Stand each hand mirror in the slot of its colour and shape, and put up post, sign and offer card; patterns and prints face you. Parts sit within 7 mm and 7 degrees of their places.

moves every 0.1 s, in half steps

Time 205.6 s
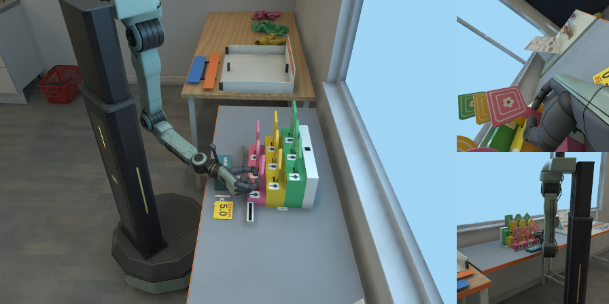C539 R528724488600496505505507400007t522537629i524572631m508555576r487552568e411714578

R498504501501500511500
R498504501501500511500
R498502501501500511500
R498504501501500511500
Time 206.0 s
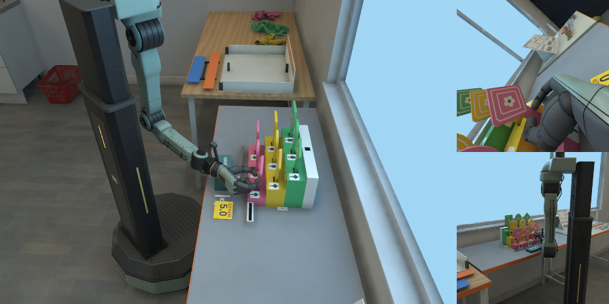C539 R527725488600504505504508400007t522537629i524572631m508555576r487552567e410714578

R496504500499500512500
R496504502500500515500
R496504502501500517500
R496506500501500517500
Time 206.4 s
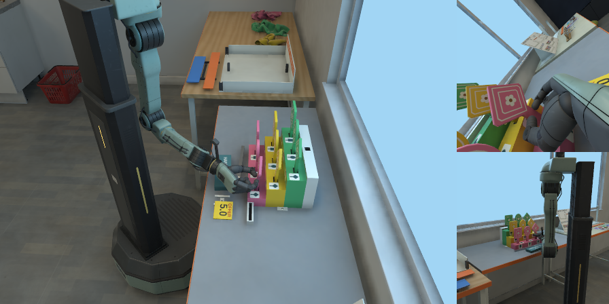C539 R527726488599515505504509400007t522537629i524572631m508555576r487552567e410714579

R496506500501500517500
R496506500500500520500
R498506501502500528500
R500508500503500534500t501507497i501493496
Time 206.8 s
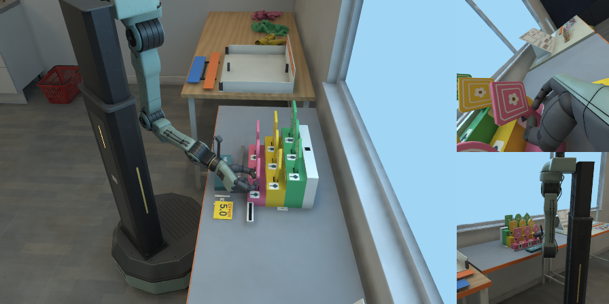C539 R526729488595530505502510401007t522537629i524572631m508555576r487552568e410714579

R500506500502500537500t500502499i500498499
R498508501502500532500t500499500i500501500
R498508501502502519500
R497500499
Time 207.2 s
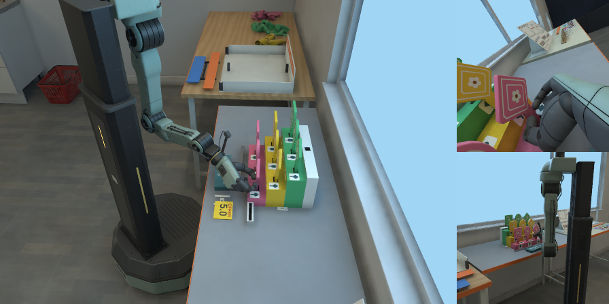C539 R525731488587550505499512401008t522536629i524573631m508555576r487552568e412715576

R490492498i500501500
R479486498t500497500i499505500m500499505r500498504
R462478498t500494501i499508500m500498509r500499506
R453474498t500493500i499509499m500498509r500499506
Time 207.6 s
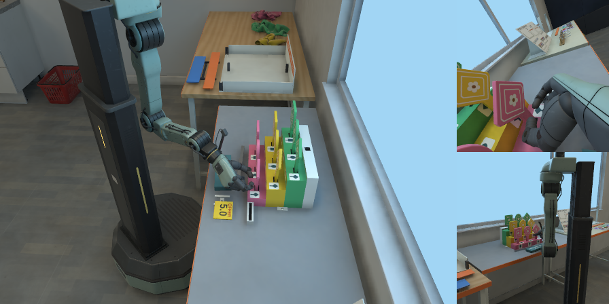C539 R520728488586550505499512401013t522533629i524577631m508553580r487550571e411714578

R462478500500498500500t500496500m500499508r500499507
R480486500
R499498503m500500503r500498505
R511504504m499500502
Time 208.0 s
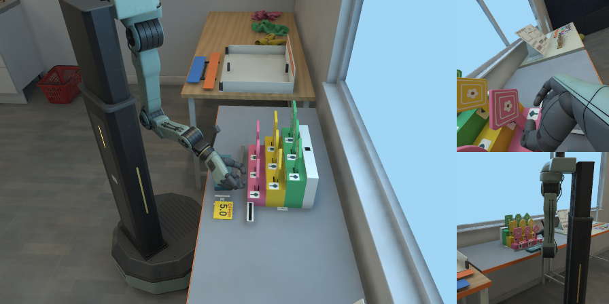C539 R515725488586550505499512401019t522529629i523583630m508552588r487549578e410714580

R508504503
Rm500500501
hold
hold
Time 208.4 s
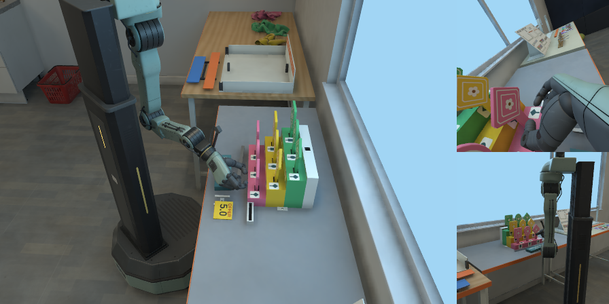C539 R516725488586550506499512401019t522529629i523583630m508552590r487548579e410714580

hold
hold
hold
Ri499500501
Rt501497506i499506509m499500508
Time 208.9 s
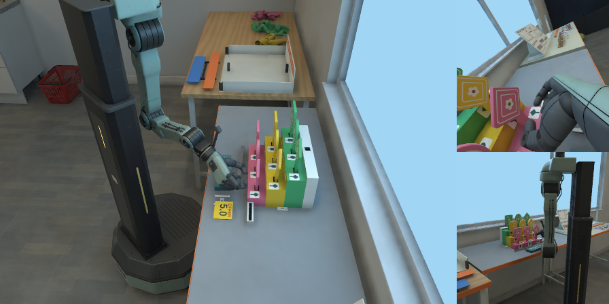C539 R516725488586550506499512401020t522529629i523584631m508552590r487548579e410714580

Rt500484517i501521519m498508530
Rt502468519i503534518m498537553
Rt499466512i507530509m499565550
Rt498474503i507520501m500559530
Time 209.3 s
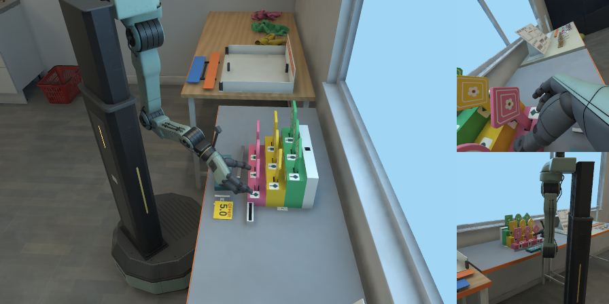C539 R516725488586550506499512401094t523496649i527619650m505598648r487548579e410714580

Rt496487499m503539507
Ri503504499m502517499
Rm502508499
R500500500498500501500t500502501i501499501m501497500
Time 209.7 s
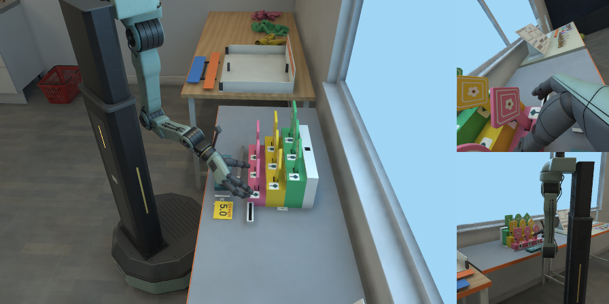C539 R516725488586550505499512401115t519488648i531623650m508625650r487548579e410714580

R497498499495496503500t500506501i500496500m500491500
R495496498492492506500t500509501i500492500m500488500
R489494496488486512500t500511501i500491500m500489500
R485494496483480517500i500490500m500489500
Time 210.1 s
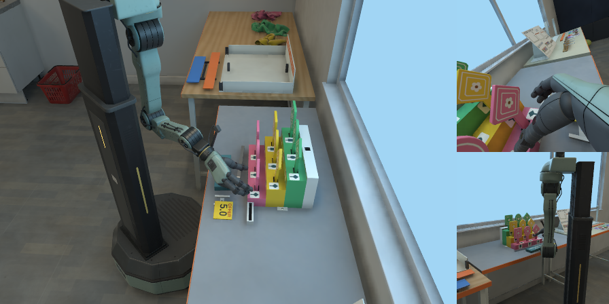C539 R514724488582556508507504400096t519497649i531614650m508611650r487548579e411714580

R484492494481478520500t500506500i500490500m500489500
R484492494481476520500t500503499i500489500m500489500
R485494496480476518500t500502498i500489500m500494500
R482496495479476516500t500505499i500490500m500495500
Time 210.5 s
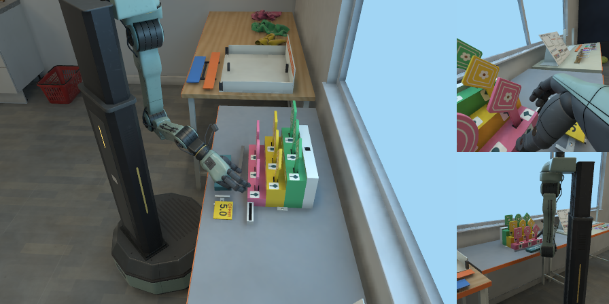C539 R510724487571569512525491404078t520503649i531600650m508600650r487548579e414715578

R480498496479476516500t500508500i500495500m500496500
R480498496480476518500t500510500i500497500
R482500495480476518500t500501500m500499500
R481500493477476517500t500505500i500495500m500497500r500500499
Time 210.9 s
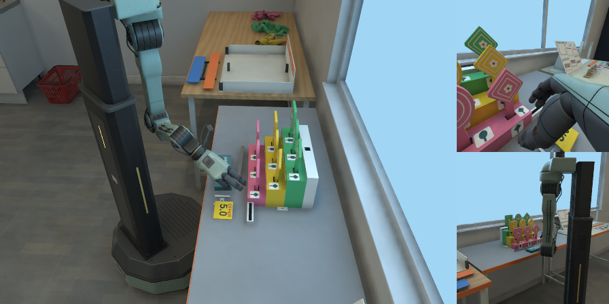C539 R505724486559580512545481413066t520511649i531596650m508596650r487548579e416715575

R485498496477476517500t500501500i500499500m500499500r500500501
R488496497479476516500t500504500
R488496499479474516500t500501500i500501500r500500501
R491498500479476516500t500507499i500497499m500497499r500500498
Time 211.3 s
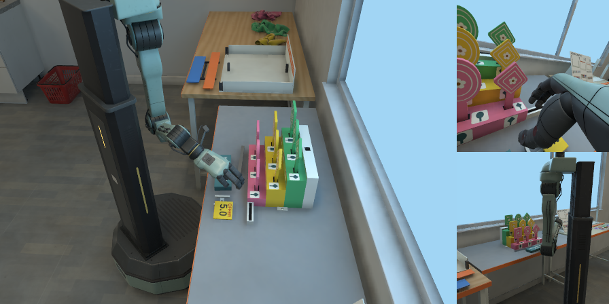C539 R501724485546589507563473427062t520514649i531595650m508595650r487548580e418715572

R494500501479476516500t500502500i500501500m500501500r500500499
R494508501481476516500t500502500m500501500
R496522500484478512500r500500501
R497534499486482509500
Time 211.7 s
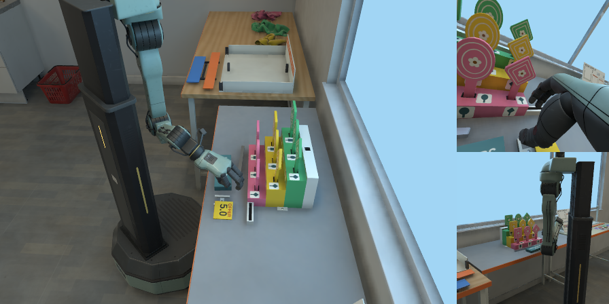C539 R500727485536593501577471443060t520516649i531596650m508595650r487548579e420715569

R498534501492490506500
R498524501
R498512501
hold
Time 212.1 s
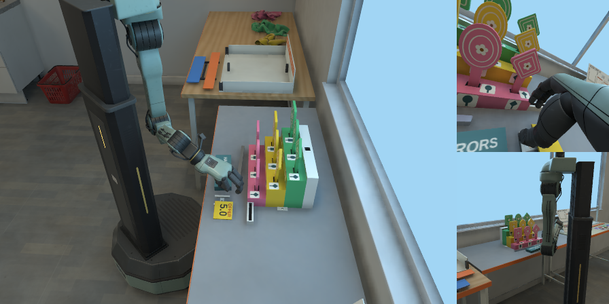C539 R499732485534594500579472446060t520516649i531596650m508596650r487548580e419715571

R500500500
hold
R501506502
R501522502
R502536504
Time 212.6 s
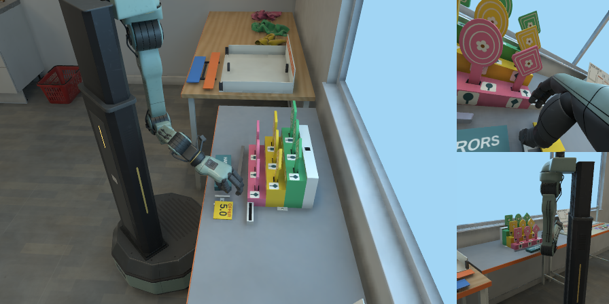C539 R500735485534594500579472446060t520516649i531596650m508596650r487548580e419715571

R501538506
R500528509
R499516516
R498508529
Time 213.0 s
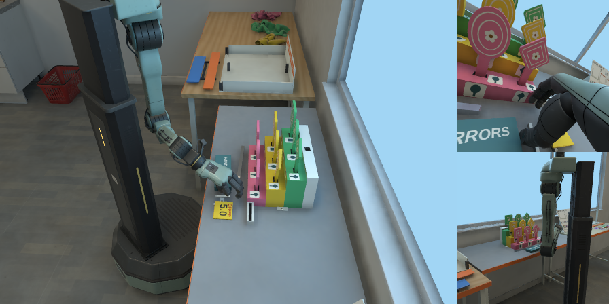C539 R500741488534594500579472446060t519516649i531596650m508596650r487548580e417715575

R500504548
R500502562
R500500566
R499500564
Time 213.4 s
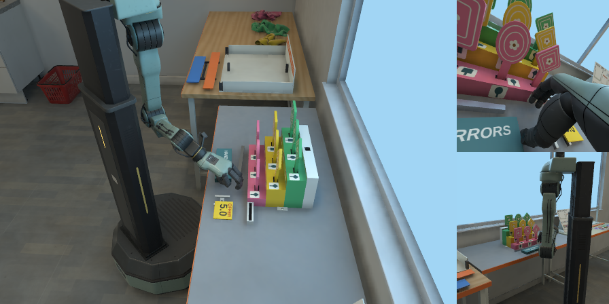C539 R500741502534594500579472446060t519517649i531596650m508596650r487548580e411713584

R501500564
R500500566
R500500566
R502496556501500502500
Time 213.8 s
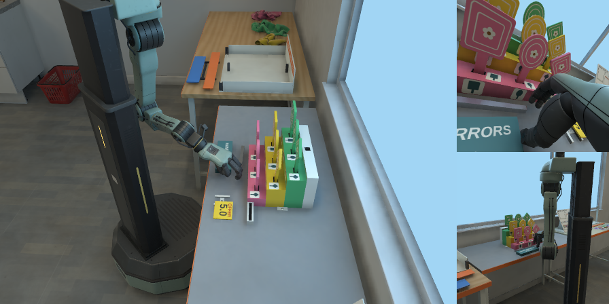C539 R500741516533594500579472446060t519517649i531596650m508596650r487548580e400710592

R507484530501498511500
R513476505500498520500
R516480492500500529500
R518488492500500533500
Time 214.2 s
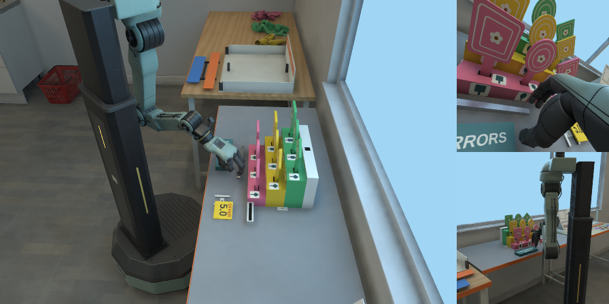C539 R502737517517599500583486446060t519517649i531596650m508596650r487548580e401712585

R519490493500500533500
R515492495501500530500
R510494498501500517500
hold
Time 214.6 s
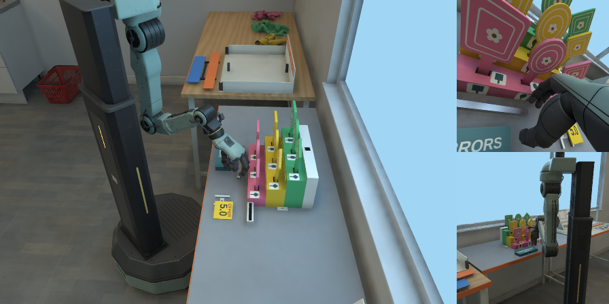C539 R504736516500600500584500446060t519517649i531596650m508596650r487548580e412715574

hold
hold
hold
R500516500
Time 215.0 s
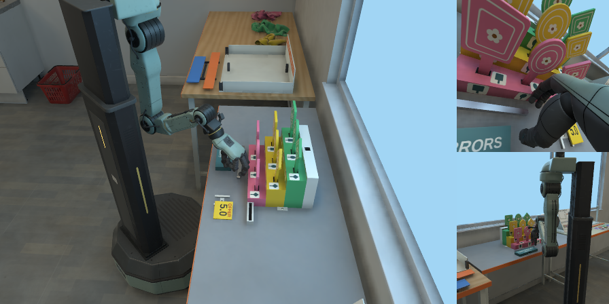C539 R504736516500600500584500446060t519517649i531596650m508596650r487548580e412715574

R498530501
R499532503
R500528500
R500524500
